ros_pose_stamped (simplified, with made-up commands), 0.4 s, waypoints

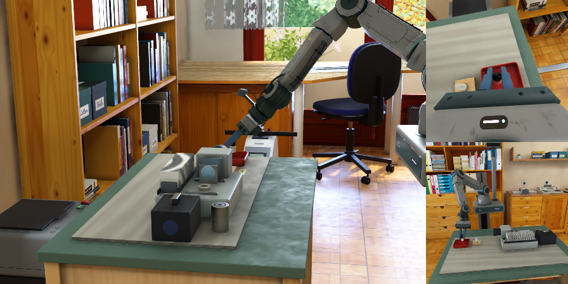R 673 -241 820, 69 -16 -71, -22 -98 0, 18. Camera 577 1829 1317, 7 -97 -23, -100 -7 -1
pose: {position: {x: 0.6735, y: -0.2415, z: 0.8195}, orientation: {x: 0.919, y: -0.103, z: 0.377, w: 0.042}}
gripper: {position: 0.0177}

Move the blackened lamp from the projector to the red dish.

pose: {position: {x: 0.6732, y: -0.2426, z: 0.8116}, orientation: {x: 0.919, y: -0.103, z: 0.378, w: 0.043}}
gripper: {position: 0.0135}
